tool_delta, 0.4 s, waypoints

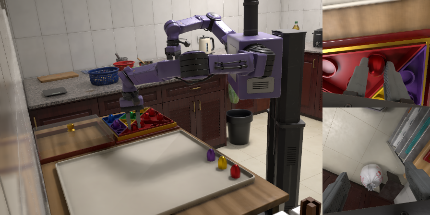R 50 302 1611, 0 100 0, -42 0 -91, 94. L -152 453 1187, 0 100 1, -99 0 -15, 29. Base. Camera 502, -2 31 95, 100 8 0

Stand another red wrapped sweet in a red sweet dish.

R500500500 L500500502500500500515 B500500500
